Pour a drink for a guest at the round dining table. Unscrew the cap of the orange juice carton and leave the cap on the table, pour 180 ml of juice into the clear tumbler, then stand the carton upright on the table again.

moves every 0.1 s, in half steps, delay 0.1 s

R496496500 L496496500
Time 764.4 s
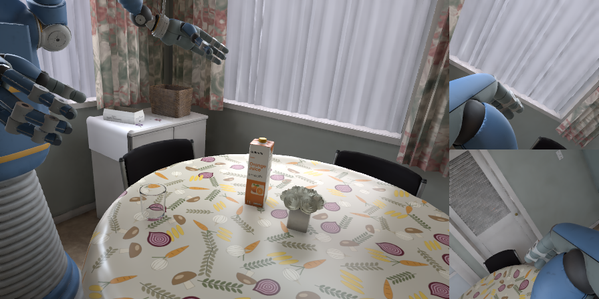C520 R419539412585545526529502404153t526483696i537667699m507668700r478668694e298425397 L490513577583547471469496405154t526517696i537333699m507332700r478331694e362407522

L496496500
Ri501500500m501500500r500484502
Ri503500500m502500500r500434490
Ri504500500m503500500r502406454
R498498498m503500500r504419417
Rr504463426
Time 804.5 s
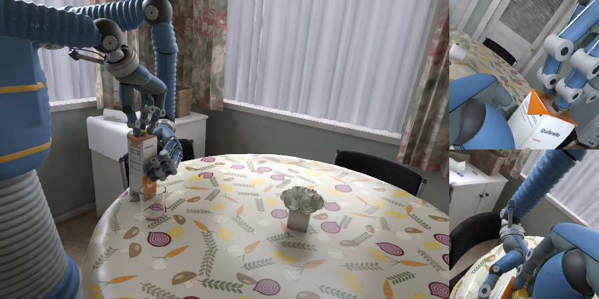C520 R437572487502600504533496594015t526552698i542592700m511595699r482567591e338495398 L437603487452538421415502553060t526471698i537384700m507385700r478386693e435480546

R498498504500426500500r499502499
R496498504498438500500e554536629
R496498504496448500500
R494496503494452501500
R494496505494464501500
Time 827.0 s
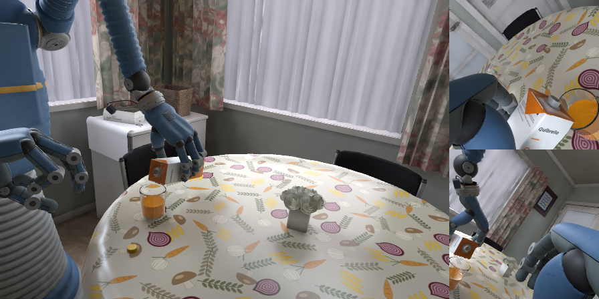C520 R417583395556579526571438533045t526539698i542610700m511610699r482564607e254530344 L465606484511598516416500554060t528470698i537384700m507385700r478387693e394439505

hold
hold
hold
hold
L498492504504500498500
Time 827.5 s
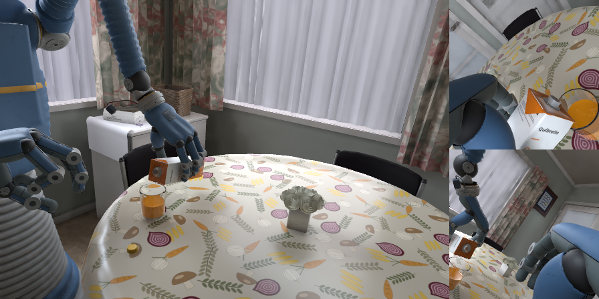C520 R417583395556579526571438533045t526539698i542610700m511610699r482564607e254530344 L465606484511598516416500554060t528470698i537384700m507385700r478387693e394439506

L501486506511500493500
L501480508521502488500
L501476506525502485500
L496476500525500485500
L496478500523500488500
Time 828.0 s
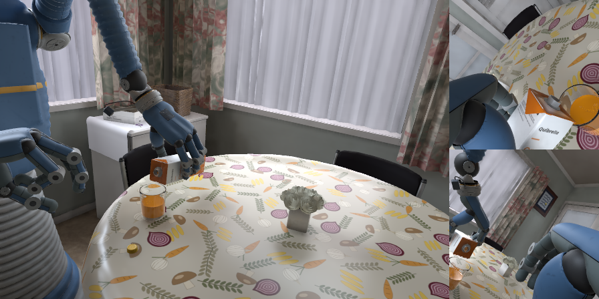C520 R417583395556579526571438533045t526539698i542610700m511610699r482564607e254529344 L466604486517595526416500554060t528470698i537384700m507385700r478387693e381441492

L498482498519500490500e426540423
L498486500513500493500
L500490500508500495500
hold
hold
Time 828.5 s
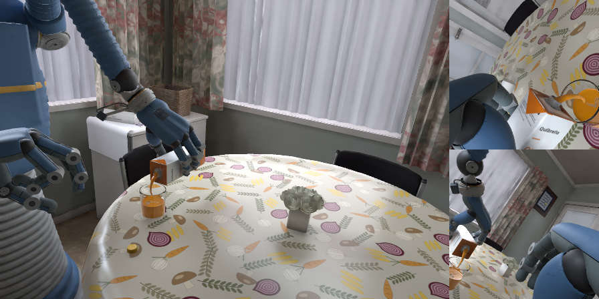C520 R417583395556579526571438533045t526539698i542610700m511610699r482564607e254529344 L466602485521591535416499554060t528470698i537384700m507385700r478387693e370445483

hold
hold
hold
L498496502498500500500
L498502502488500505500e554490539
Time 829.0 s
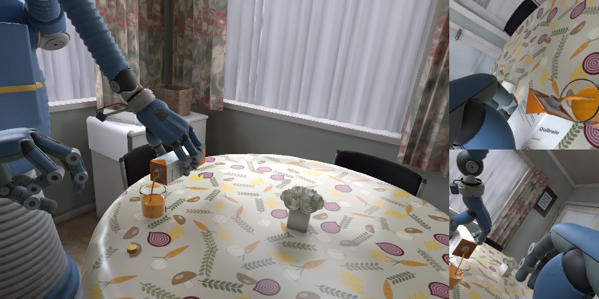C520 R417583395556579526571438533045t526539698i542610700m511610699r482564607e254529344 L466601485522591536416499554060t528470698i537384700m507385700r478387693e370445482

L498510500477500512500e597478578
L498516502468500517500e631470617
L500516502466500520500e634478629
hold
L500500502487500507500
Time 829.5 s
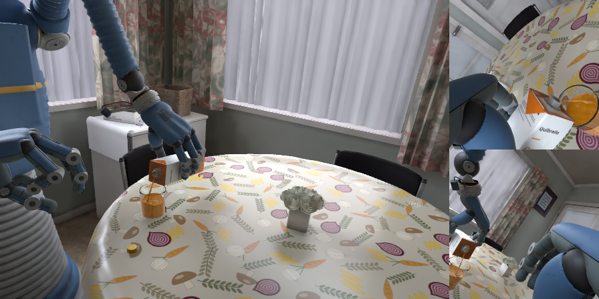C520 R417583395556579526571438533045t526539698i542610700m511610699r482564607e254529344 L465605484513597520416501554060t528470698i537384700m507385700r478387693e391439502

hold
hold
hold
hold
hold
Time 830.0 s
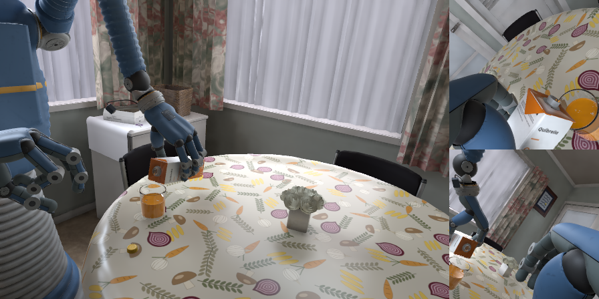C520 R417583395556579526571438533045t526539698i542610700m511610699r482564607e254530344 L465606484511598516416501554060t528470698i537384700m507385700r478387693e394439505

hold
hold
hold
hold
hold
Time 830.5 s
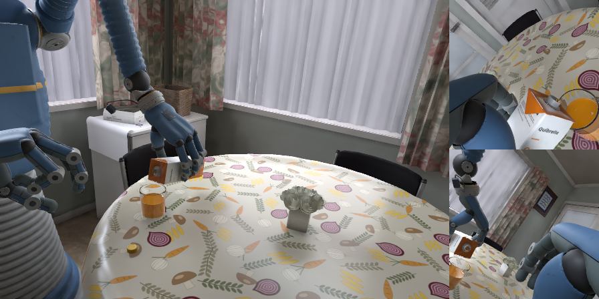C520 R417583395556579526571438533045t526539698i542610700m511610699r482564607e254530344 L465606484511598516416501554060t528470698i537384700m507385700r478387693e394439505

L498494502
hold
hold
hold
hold
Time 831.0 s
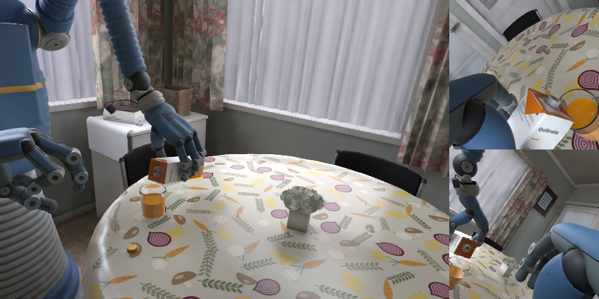C520 R417583395556579526571438533045t526539698i542610700m511610699r482564607e254530344 L465606484511598516416501554060t528470698i537384700m507385700r478387693e394439505

hold
hold
hold
hold
hold
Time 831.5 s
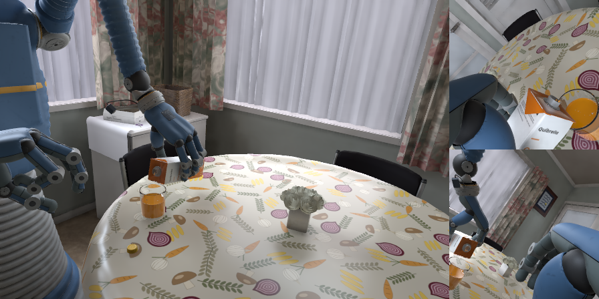C520 R417583395556579526571438533045t526539698i542610700m511610699r482564607e254530344 L465606484511598516416501554060t528470698i537384700m507385700r478387693e394439505

hold
hold
hold
hold
hold
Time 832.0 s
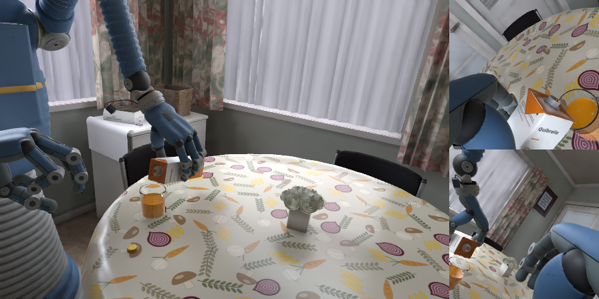C520 R417583395556579526571438533045t526539698i542610700m511610699r482564607e254530344 L465606484511598516416501554060t528470698i537384700m507385700r478387693e394439505

L498494504500500500500
L501494506496500502500
L501496508489500507500
L505498512481500510500
L506502515473498515500e599512637
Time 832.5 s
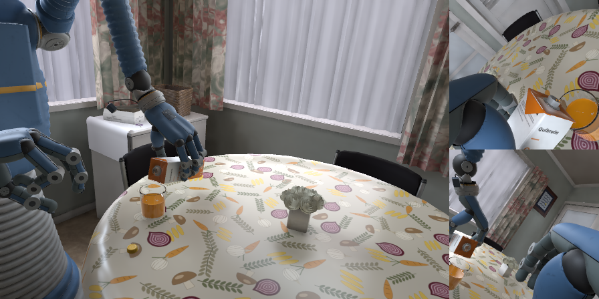C520 R417583395556579526571438533045t526539698i542610700m511610699r482564607e254530344 L465606484509599512416501554060t528470698i537384700m507385700r478387693e400438514

L508502517468498517500e603522660
L510498519464498520500e598532673
L514490517460496520500e587542678
L522478516460490518500e571544678
L528464513461484514500e554544671
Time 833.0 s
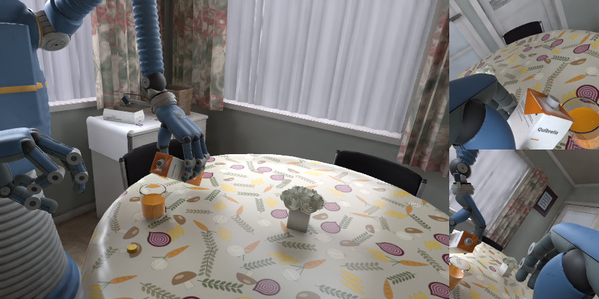C520 R417583395556579526571438533045t526539698i542610700m511610699r482564607e254530344 L467607486495599488415502553060t528470698i537384700m507385700r478387693e420442551

L533448511465478512500e534538653
L537434508465474512500e516526631
L541426506467472509500e505522610
L543424506467472509500e500520593
L543424506469470507500
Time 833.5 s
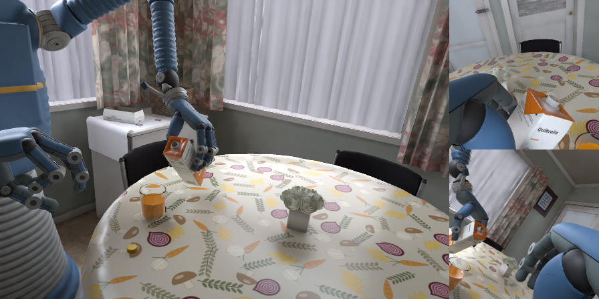C520 R417583395556579526571438533045t526539698i542610700m511610699r482564607e254530344 L474596486490591460407506536060t528470698i537384700m507385700r478387693e423447582

L545426505469470507500
L545436505471468507500
L547448507472468505500
L549466507476466500500
L553480509477464496500
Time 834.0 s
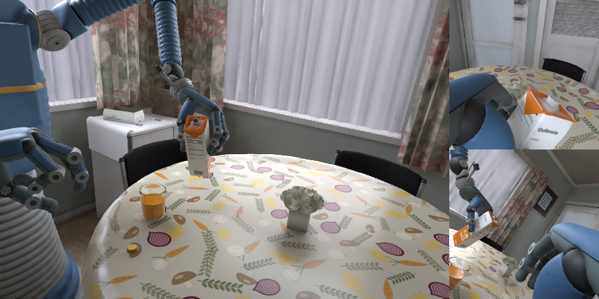C520 R417583395556579526571438533045t526539698i542610700m511610699r482564607e254530344 L485582486497579439401506512060t528470698i537384700m507385700r478387693e422451595

L555496510479462494500
L560508512481460492500
L562514512483460492500
L561516510485460492500
L559516510485460492500
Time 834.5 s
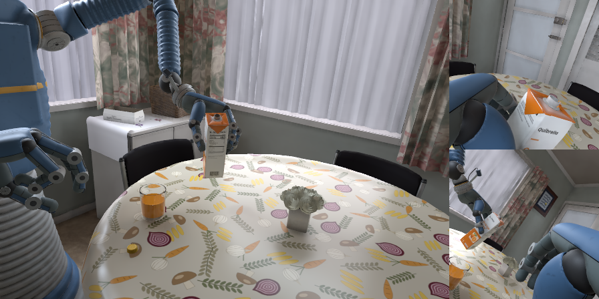C520 R417583395556579526571438533045t526539698i542610700m511610699r482564607e254530344 L500583487520568429402510481060t528470698i537384700m507385700r478387693e428460591

L559516508485458492500
L559516508485458492500
L559518506483458492500
L561518506483460492500
L561518506483460492500
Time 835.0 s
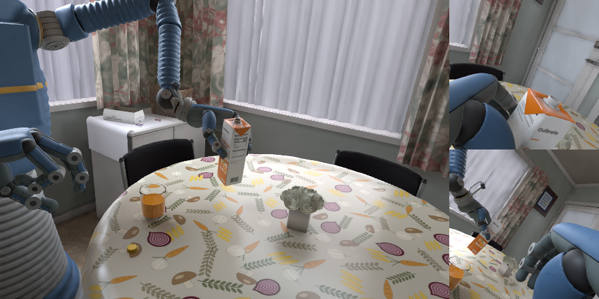C520 R417583395556579526571438533045t526539698i542610700m511610699r482564607e254529344 L516587489546557432414511451060t528470698i537384700m507385700r478387693e434471578

L561516506485460493500
L557518504485462493500
L553522503489464493500
L546528499491468495500
L536530498494474497500
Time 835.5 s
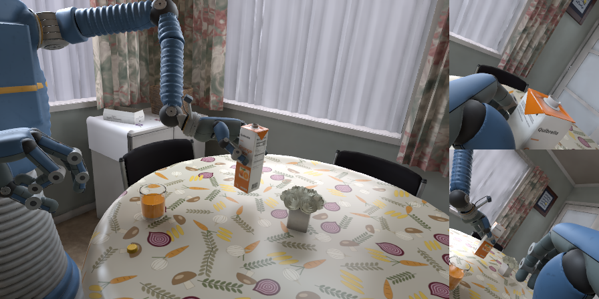C520 R417583395556579526571438533045t526539698i542610700m511610699r482564607e254529344 L530592491567547442432508427060t528470698i537384700m507385700r478387693e438484564

L526526495496480498500
L516520496498488498500t503459490
L508512497
L502508498502498500500
L498506500
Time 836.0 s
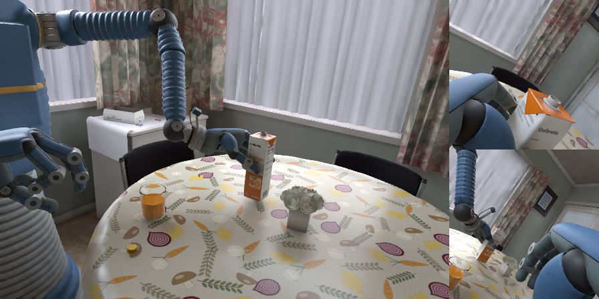C520 R417583395556579526571438533045t526539698i542610700m511610699r482564607e254529344 L536599491574544450442506419060t528470698i537384700m507385700r478387693e438491557

L498506500
L496508500500500500500
hold
hold
hold
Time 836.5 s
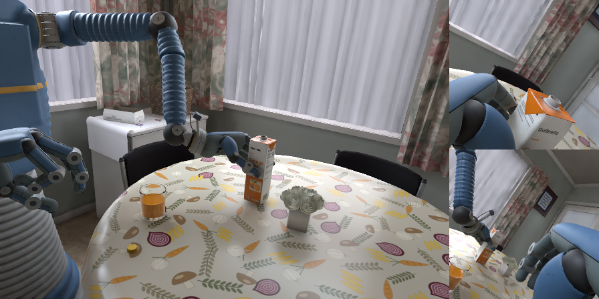C520 R417583395556579526571438533045t526539698i542610700m511610699r482564607e254529344 L536602491575544450442507419060t528470698i537384700m507385700r478387693e438493556

L496492498500500502500
hold
hold
L498494502
L498498502
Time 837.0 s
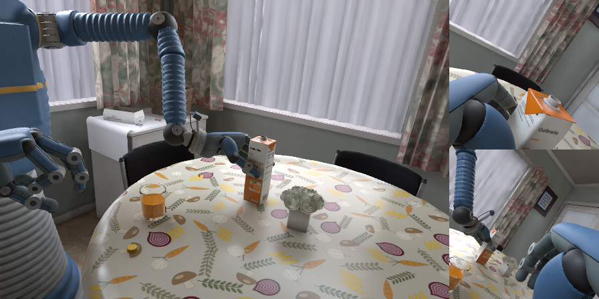C520 R417583395556579526571438533045t526539698i542610700m511610699r482564607e254529344 L536601491574545450442506419060t528470698i537384700m507385700r478387693e438493556

L498500502
L496504500
L496504500
L496504500
L496504500
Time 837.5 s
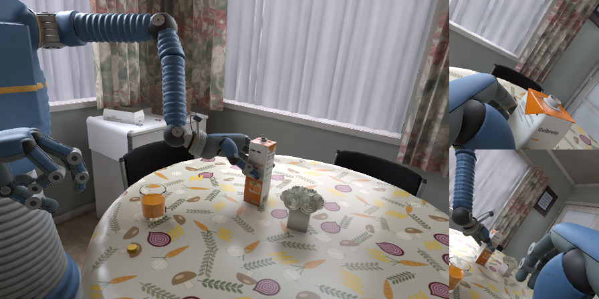C520 R417583395556579526571438533045t526539698i542610700m511610699r482564607e254529344 L537603491574544450442506419060t528470698i537384700m507385700r478387693e438494555

L496506500
L496494500
hold
hold
hold
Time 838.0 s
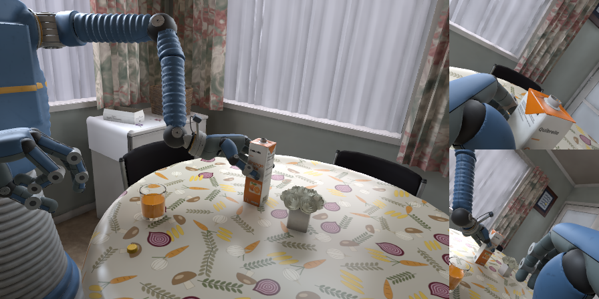C520 R417583395556579526571438533045t526539698i542610700m511610699r482564607e254530344 L536603491574545450442507419060t528470698i537384700m507385700r478387693e438494555

hold
hold
L496494500
hold
hold
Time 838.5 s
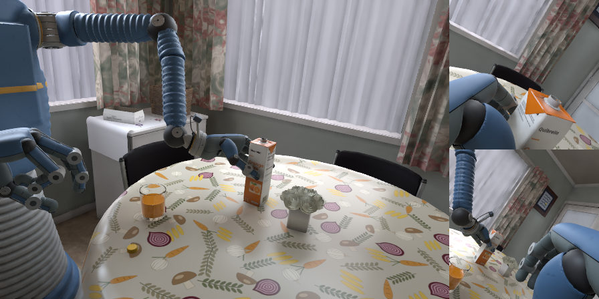C520 R417583395556579526571438533045t526539698i542610700m511610699r482564607e254529344 L536603491574545450442506419060t528470698i537384700m507385700r478387693e438494555

hold
L496496500500500500500t503463492i499523495m500512496
Lt501483498i500510499m500506499r500501500
Lt500501500i500499500m500499500r500499500
Lt500501500i500498500m500498500r500498500
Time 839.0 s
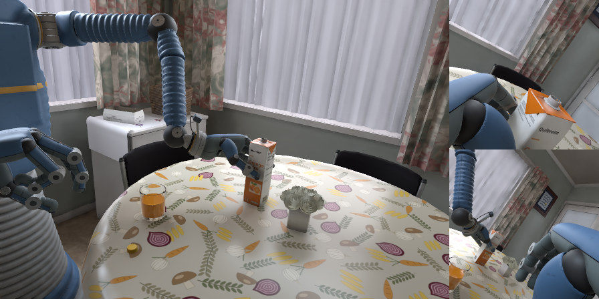C520 R417583395556579526571438533045t526539698i542610700m511610699r482564607e254529344 L536603491574545450442507419061t528472698i537384700m507385700r478387693e438494555

Lt500502500i500497500m500497500r500497500
Lt500502500i500497500m500496500r500496500
Lt499507499i500491499m500489499r500489500
Lt499515499i500484499m500483499r500481500
L498494500t499520499i500478499m500478499r500479501
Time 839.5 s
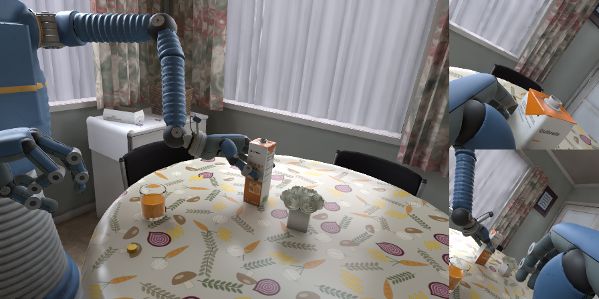C520 R417583395556579526571438533045t526539698i542610700m511610699r482564607e254530344 L536603491574545450442506419076t528478698i537376700m507376700r478378693e438494555

Lt499523500i500476500m500476500r500476500
Li500482500m500482500r500480500
hold
Lt500502500
hold
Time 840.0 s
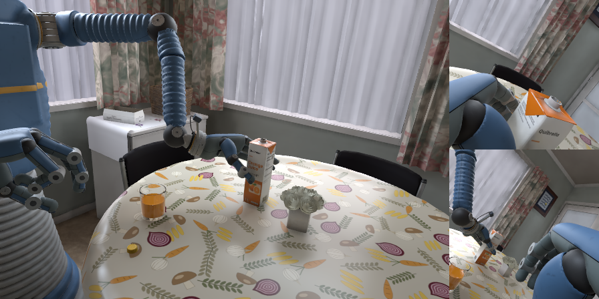C520 R417583395556579526571438533045t526539698i542610700m511610699r482564607e254530344 L536603491574545450442506419130t526504698i537348700m507348700r478347694e438494555

hold
hold
hold
hold
hold
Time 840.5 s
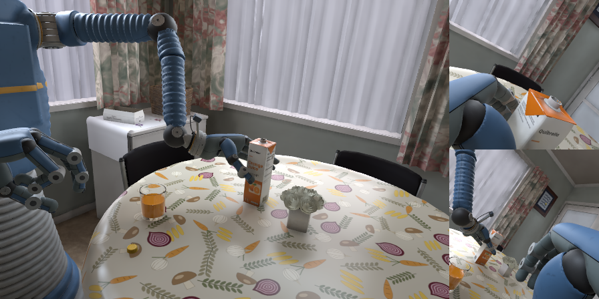C520 R417583395556579526571438533045t526539698i542610700m511610699r482564607e254530344 L536603491574545450442506419130t526504698i537347699m507348700r478347694e438494555

hold
hold
hold
hold
hold
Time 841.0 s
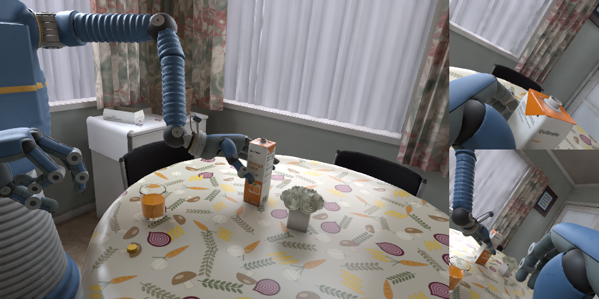C520 R417583395556579526571438533045t526539698i542610700m511610699r482564607e254530344 L536603491574545450442506419130t526504698i537347699m507348700r478347694e438494555

L494494503
L487490507498500500500
L479486512
L468478519
L459474526
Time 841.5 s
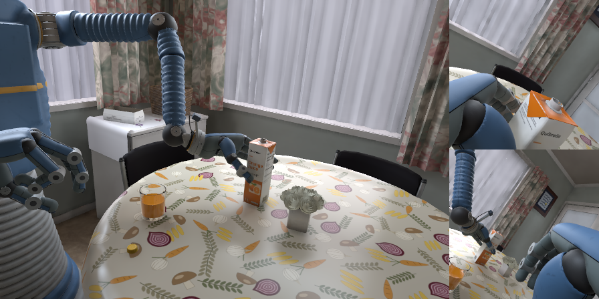C520 R417583395556579526571438533045t526539698i542610700m511610699r482564607e254530344 L534602492574544450442506419130t526504698i537347699m507348700r478347694e438492557

L449466533
L445460536
L442452538502500504500
L442440538507500507500
L443422536510500515500
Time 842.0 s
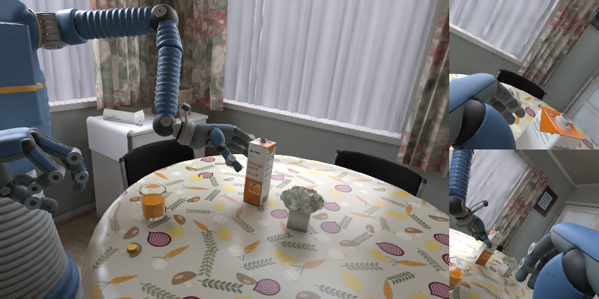C520 R417583395556579526571438533045t526539698i542610700m511610699r482564607e254530344 L523595500574546450442505419130t526504698i537347699m507348700r478347694e437482567

L443408536514500519500
L447396534517500524500
L447392534519500528500
L455396529517500526500
L460410524517500524500
